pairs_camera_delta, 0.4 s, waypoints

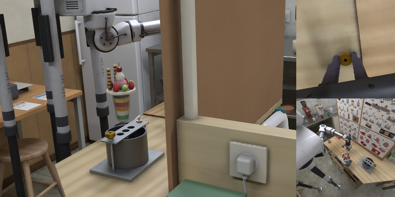R 126 77 1529, 6 95 30, 51 -28 81, 26. Base. Camera 551, -6 -95 -29

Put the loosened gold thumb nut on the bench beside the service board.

position x=+0 y=+8 z=+2 rotation rx=+0.0 ry=+0.5 rz=+0.1 grip=-26 | base forward=+0 left=+0 turn_left=+0.0
